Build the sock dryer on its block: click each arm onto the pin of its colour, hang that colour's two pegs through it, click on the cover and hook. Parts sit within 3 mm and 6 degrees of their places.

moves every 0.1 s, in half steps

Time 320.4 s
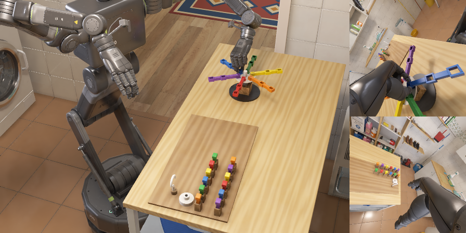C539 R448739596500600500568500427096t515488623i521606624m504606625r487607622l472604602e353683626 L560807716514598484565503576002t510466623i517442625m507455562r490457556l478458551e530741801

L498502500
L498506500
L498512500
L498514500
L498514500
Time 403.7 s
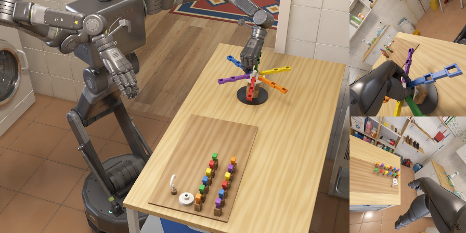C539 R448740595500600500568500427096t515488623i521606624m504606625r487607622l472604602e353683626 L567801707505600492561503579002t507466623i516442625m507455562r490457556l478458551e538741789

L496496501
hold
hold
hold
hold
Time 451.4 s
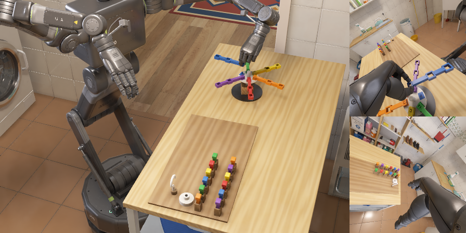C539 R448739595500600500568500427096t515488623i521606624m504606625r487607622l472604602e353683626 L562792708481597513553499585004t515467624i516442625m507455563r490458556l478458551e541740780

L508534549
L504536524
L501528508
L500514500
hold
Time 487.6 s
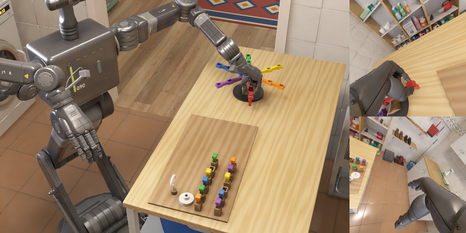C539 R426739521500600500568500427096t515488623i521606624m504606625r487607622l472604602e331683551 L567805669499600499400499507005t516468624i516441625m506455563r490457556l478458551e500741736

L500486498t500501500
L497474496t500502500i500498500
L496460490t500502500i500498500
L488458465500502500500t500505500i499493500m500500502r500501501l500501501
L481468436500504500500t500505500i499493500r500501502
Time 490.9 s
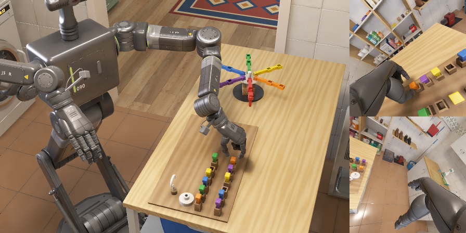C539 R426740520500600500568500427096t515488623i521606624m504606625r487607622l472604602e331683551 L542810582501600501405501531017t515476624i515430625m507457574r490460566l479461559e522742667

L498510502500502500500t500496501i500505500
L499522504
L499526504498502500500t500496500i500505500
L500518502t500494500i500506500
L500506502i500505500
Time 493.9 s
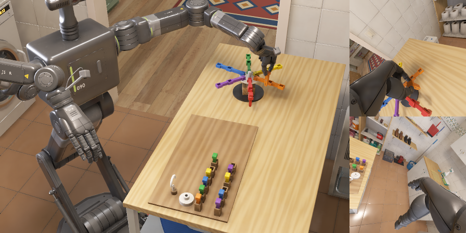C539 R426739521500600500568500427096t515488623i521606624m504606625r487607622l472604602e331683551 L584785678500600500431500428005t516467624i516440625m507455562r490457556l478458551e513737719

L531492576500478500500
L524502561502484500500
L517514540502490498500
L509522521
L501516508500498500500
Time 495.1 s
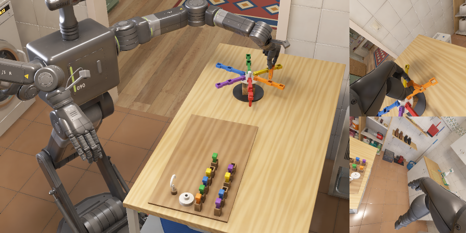C539 R426739521500600500568500427096t515488623i521606624m504606625r487607622l472604602e331683551 L591787694499600500442499418005t516467624i516440625m507455562r490457556l478458551e512738721

hold
hold
L498498498
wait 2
L498504498506500497500
L495512497509498494500
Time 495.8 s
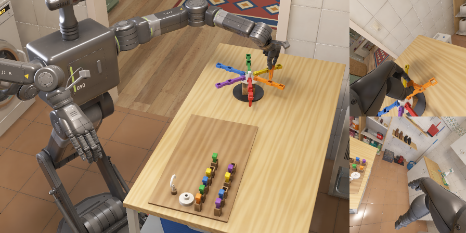C539 R426739521500600500568500427096t515488623i521606624m504606625r487607622l472604602e331683551 L591788694500600501442501418005t516467624i516440625m507455562r490457556l478458551e512738721

L495518497
L497518496
L498524498
L498530498
L498540500
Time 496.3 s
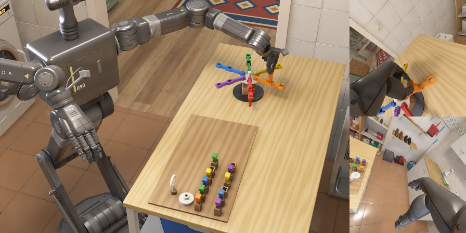C539 R426739521500600500568500427096t515488623i521606624m504606625r487607622l472604602e331683551 L590794693502600504443504418005t516467624i516440625m507455562r490457556l478458551e513739720

L500544500
L498544500
L498538500
L498528498
L498518498
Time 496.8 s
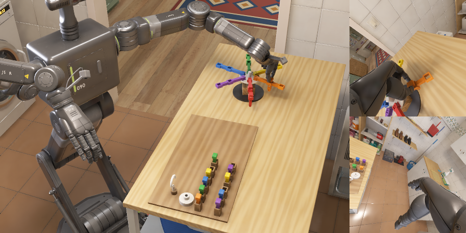C539 R426739521500600500568500427096t515488623i521606624m504606625r487607622l472604602e331683551 L590804694502600504443504418005t516467624i516440625m507455562r490457556l478458551e513741719

L498508498
hold
L498498500
hold
Lt502487496
Lt501494498i500506498
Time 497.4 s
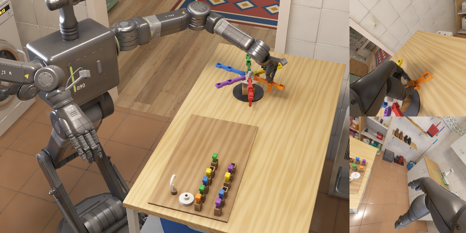C539 R426739521500600500568500427096t515488623i521606624m504606625r487607622l472604602e331683551 L591805694502600503443504418004t516467624i516440625m507455562r490457556l478458551e513741719

L498496498t499500500i500501500
L498492498t500501500i500499500
L498490498t500501500i500498500
L498480498t500502500i500498500
L497466496t500503500i500497500
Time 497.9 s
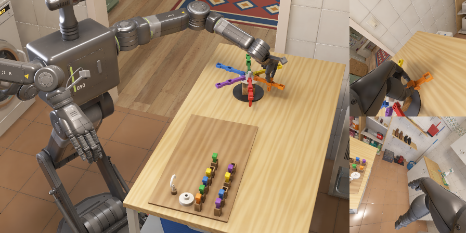C539 R426739521500600500568500427096t515488623i521606624m504606625r487607622l472604602e331683551 L590803694502600504443504418009t515470624i516438626m507455562r490457556l478458551e513741719

L491456481500502500500t500507500i500493500m500501504r500502504l501502502
Re500502500 L476458455500508500500t500505500r500501503l501503503e502486498
L459472424500514500500m500500506r500502507l500502505
L447486397500518500500t500501500m499500506r500500504
L438498383500522500500m499500506r500500504l500500502
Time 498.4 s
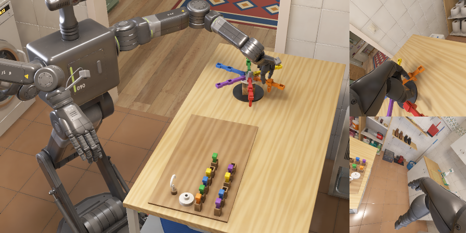C539 R426739521500600500568500427096t515488623i521606624m504606625r487607622l472604602e331684551 L583796679502600503436504423017t515475624i516431626m506456570r490459562l478461556e514739718

L433504373500526502500m500500502r500500502l501500502
L430508370500530502500i499500500m500500502r500500502
L430508368498532502500m500500502r500500502e524494449
L430506368498532500500l500500502e525494441
L429504366498534500500m500500502r500501501e523494433
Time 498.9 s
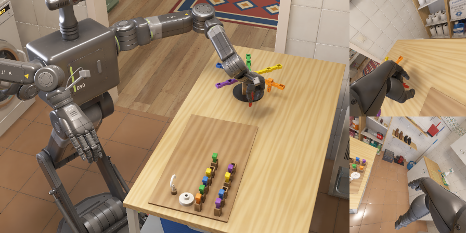C539 R426739521500600500568500427096t515488623i521606624m504606625r487607622l472604602e331683551 L568798652502600502421503439017t515476624i515430626m506456573r490459565l479461558e518738708

L429506366498534502500r500501501e524498425
L430506370498534502500e521496419
L430506370498536502500e518496414
L430506370498538500500e513496409
L432506369498536502500
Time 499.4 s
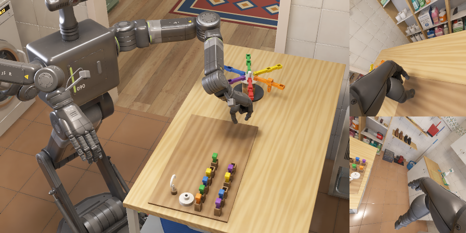C539 R426740521500600500568500427096t515488623i521606624m504606625r487607622l472604602e331684551 L550800617502600501406502467017t515476624i515430626m506457574r490460566l478461559e523738688

L432506369498536502500
L432506367498536502500
L430506370498536500500
L430504370498536500500e487500395
Re500500500 L430506372500534500500
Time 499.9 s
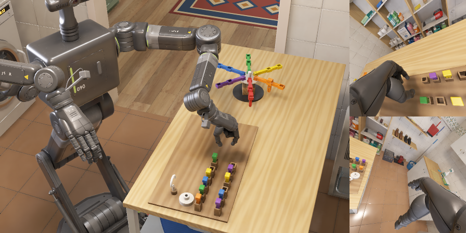C539 R426740520500600500568500427096t515488623i521606624m504606625r487607622l472604602e331684551 L534802586501600500400501496017t515476624i515430626m506457574r490460566l478461559e522739665

L430504372500534500500e470500391
Re500488498 L430500370498532502500
L433510373498530502500
L436512381498528502500e454516404
L439502390498524500500e449504409
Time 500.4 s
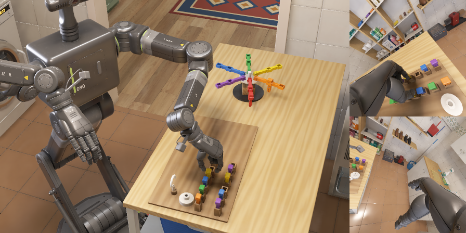C539 R426740520500600500568501427096t515488623i521606624m504606625r487607622l472604602e331684551 L519804559500600501402499518017t515476624i515430626m506457574r490460566l478461559e513741640

L445500402498520500500
L454508418498516500500
L464514431498514500500
L476520451498510500500
L486526474
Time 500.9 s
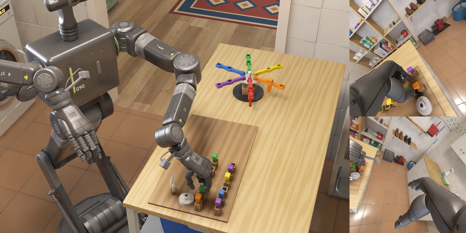C539 R426740520500600500568500427096t515488623i521606624m504606625r487607622l472604602e331683551 L509807539499600501405499531017t515476624i515430626m506457574r490460566l478461559e502744624

L494524491
hold
hold
hold
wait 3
L501498506
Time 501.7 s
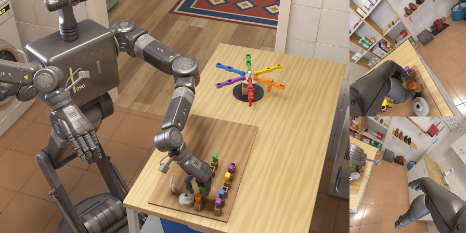C539 R426740520500600500568500427096t515488623i521606624m504606625r487607622l472604602e331683551 L508810538499600500405499532017t515476624i515430626m506457574r490460566l478461559e500746623

L501498508
hold
hold
hold
L498510502t500498500i500503500
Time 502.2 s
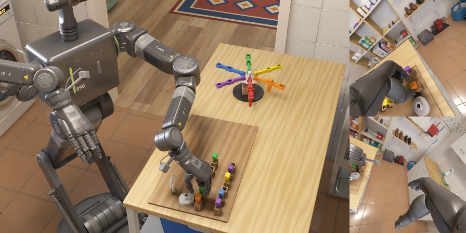C539 R426740520500600500568500427096t515488623i521606624m504606625r487607622l472604602e331683551 L508810538499600500405499532017t515476624i515430626m506457574r490460566l478461559e501746623

L498522500t500495500i500506500
L498524502t500495500i500506500
L500516502t500495500i501506500
Lt500496500i501506500
Lt500496500i501506500
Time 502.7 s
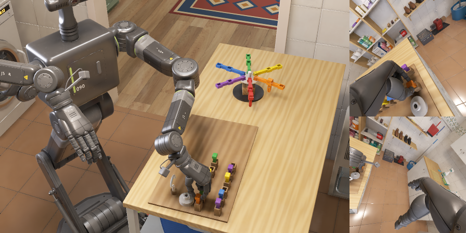C539 R426740520500600500568500427096t515488623i521606624m504606625r487607622l472604602e331683551 L508814538499600500405499532006t515469625i516439626m506456574r490460566l478461559e500749623

Lt499495500i500506500
L501494504t500496499i500505499
L501478504t501492497i501509496m500500497r500500498l501499498e502482500
L501456504t502487495i503513494r500500497
L503428506i502512495m500500497l501500497
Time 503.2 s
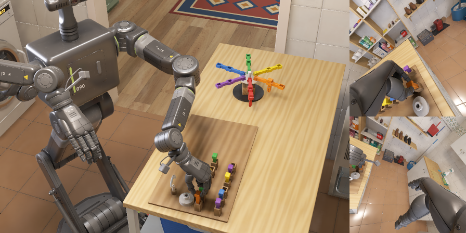C539 R426740520500600500568500427096t515488623i521606624m504606625r487607622l472604602e331683551 L508809538499600500405499532004t515468624i516441625m506456572r490460564l479460558e501746623

L507412515498498500500t501486496i502512496m500500497r500500497l500500498
L528412546498492500500m500500497r500500497l500500498
L548426581500484500500i502513496m500500497r500500497l500500498e551454565
L569448612500476500500e559464588
L577468625500474500500m500500497r500500497l501499498e559474598
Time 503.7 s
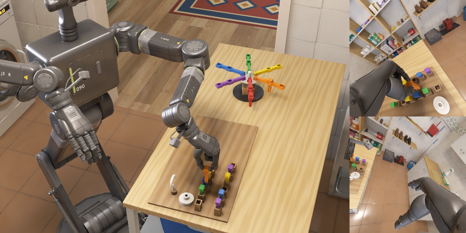C539 R426740520500600500568500427096t515488623i521606624m504606625r487607622l472604602e331684551 L518793553500600499402500521004t515468624i516441626m506456568r490460560l479461554e510736634

L583482632502470500500e553484603
L583488634502470500500t502487496m500500497r500499497l500499498
L581488635502468500500
L581488633500466500500m500500497l500499498
L581488633502464500500e523496602
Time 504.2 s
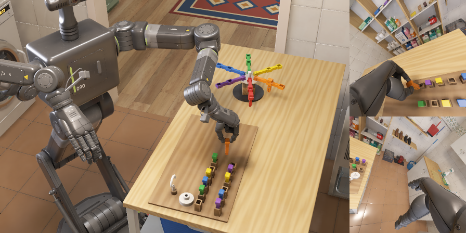C539 R426740520500600500568500427096t515488623i521606624m504606625r487607622l472604602e331683551 L537790584500600499400500495004t515468624i516441626m507456564r490459557l479459552e521734660

L583488634502462500500m500499498r499499499l500499499e516494599
Re500500502 L581488635502462500500e510492598
L581490633500462500500e504496597
L581490633500462500500r500498499
L580484631500464500500
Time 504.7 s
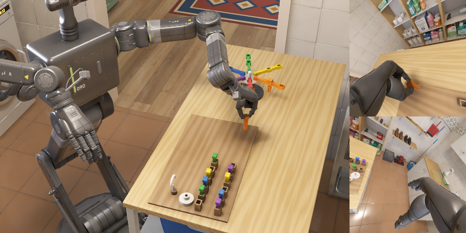C539 R426740521500600500568500427096t515488623i521606624m504606625r487607622l472604602e331683551 L557788615500600499406500465005t515468624i516441626m507455563r490457556l478458551e523734683

L580486631502464500500
L580488631502464500500
L580488631502462500500e486500565
L580488631502464500500e487498555
L578488629502466500500e487498547
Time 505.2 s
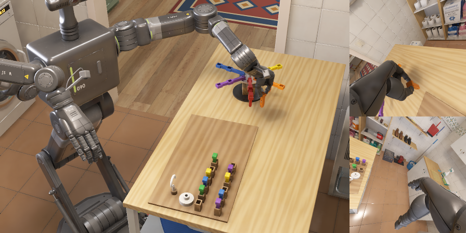C539 R426740521500600500568500427096t515488623i521606624m504606625r487607622l472604602e331683551 L575786643500600500419500442005t515468624i516441626m507455563r490457556l478458551e521734700

L578488629502468500500e488504540
L577488625502470498500e491504530
L574488619502472498500e493500519
L567490611502476498500
L558490596500480500500
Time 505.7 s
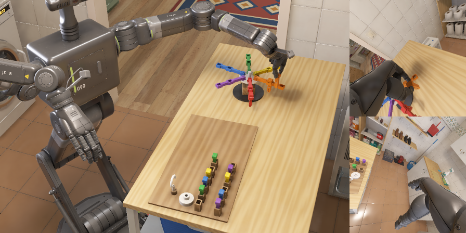C539 R426740521500600500568500427096t515488623i521606624m504606625r487607622l472604602e331684551 L595783674500600501436500423005t515468624i516441626m507455563r490457556l478458551e519735706

L548496579500484500500
L539506565502488498500
L525516540502492498500
L511522520
L503518506
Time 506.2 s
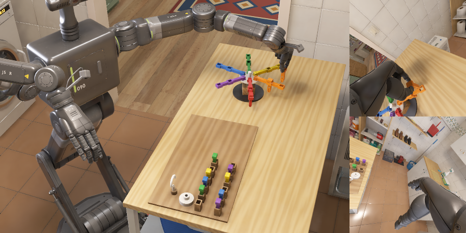C539 R426739521500600500568500427096t515488623i521606624m504606625r487607622l472604602e331684551 L602787686500600501442500418005t515468624i516441626m507455563r490457556l478458551e519736705

hold
hold
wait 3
L495496497
L495496495
hold
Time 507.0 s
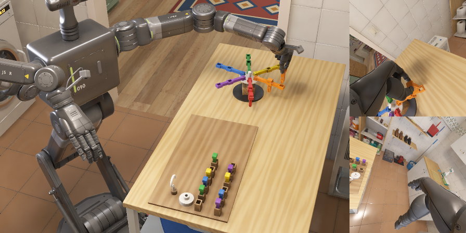C539 R426739521500600500568500427096t515488623i521606624m504606625r487607622l472604602e331683551 L602788686500600501442501418005t515468624i516441626m507455563r490457556l478458551e519737705

hold
hold
L498504498500498500500
L498512500502496502500
L498518500
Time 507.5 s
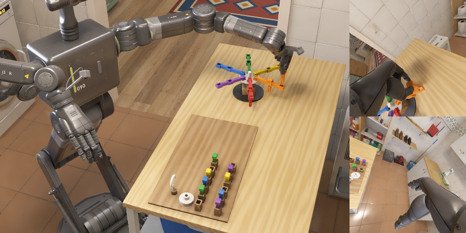C539 R426739521500600500568500427096t515488623i521606624m504606625r487607622l472604602e331683551 L602789686499600502444501417005t515468624i516441626m507455563r490457556l478458551e519737705

L498518500
L498524498
L498530498
L498538500
L498544502
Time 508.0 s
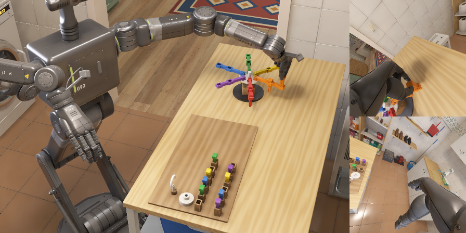C539 R426739521500600500568500427096t515488623i521606624m504606625r487607622l472604602e331683551 L602797686499600502444501417005t515468624i516441626m507455563r490457556l478458551e520739704

L498544502e501508496
L496540501
L498526498
L498518498
L498506498
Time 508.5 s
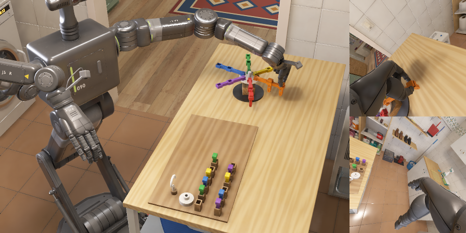C539 R426740521500600500568500427096t515488623i521606624m504606625r487607622l472604602e331683551 L602805686499600502444501417005t515468624i516441626m507455563r490457556l478458551e520741703

hold
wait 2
Lt501493498i501507498
L498494498t500501500i500501500
L498490498i500499500
L498486498t500501500i500498500
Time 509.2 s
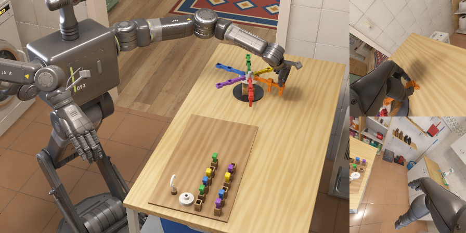C539 R426739521500600500568500427096t515488623i521606624m504606625r487607622l472604602e331683551 L602805686499600502444501417007t515469624i516440626m507455563r490457556l478458551e520741702

L496472499t500501500i500498500
L493460493t500503500i499497500
L477456473500506500500t500507500i499492500m500501504r500502504l500501503
L461464450498512498500t500506500
L443480422498520498500m500501508r500502507l501502506
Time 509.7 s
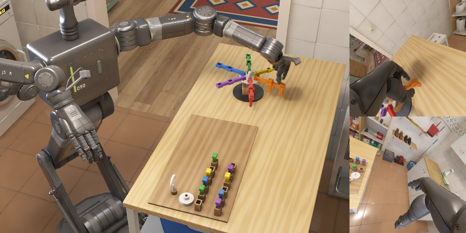C539 R426740521500600500568500427096t515488623i521606624m504606625r487607622l472604602e331683551 L599797681499600502441501419016t515475624i515432626m507456566r490458559l478459553e519739705

L429494402497524496500t500501500m500500505r500500504l500501503
L419504388497530496500r500500504l500500503e498496511
L416508384495534497500m500500502r500500502l500500502e502496502
L415506380496538499500m500500502r500500502e503494493
L413508380496540499500r500500502e506500485
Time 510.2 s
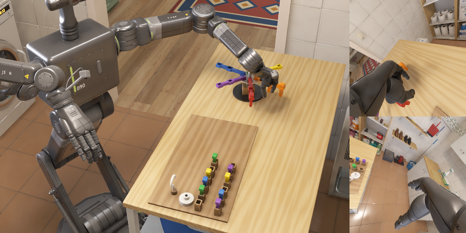C539 R426740521500600500568500427096t515488623i521606624m504606625r487607622l472604602e331683551 L581798656502600499423501436018t515476624i515430626m507456571r490459564l478460558e519738707

L413506380496542499500m500500502l501500501e508500476
L414506382493542497500r500501501e510500472
L415506380494544499500m499500502r500501501e510500464
L414508382494544499500l500501501e511504458
L416508382494544499500m500500501e512504451
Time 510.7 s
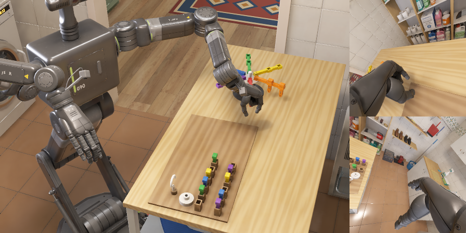C539 R426739521500600500568500427096t515488623i521606624m504606625r487607622l472604602e331683552 L563800631503600494407501463018t515476624i515430626m506457574r490460566l479460559e521739699

L416508384492542499500e513502441
L416506382492542499500e511498433
L416508382494542501500
L416506382494542501500
L416508384494540501500
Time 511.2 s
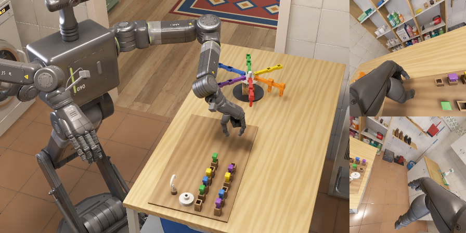C539 R426740521500600500568500427096t515488623i521606624m504606625r487607622l472604602e331684552 L543802603501599489400500497018t515476624i515430626m507457574r490460566l478461560e523739684

L421506389494536501500e499508419
L424506395494532501500e497504417
Re500500498 L432504406494526503500e492502424
L438510417496522503500e491510433
L452506431496518501500e488510441
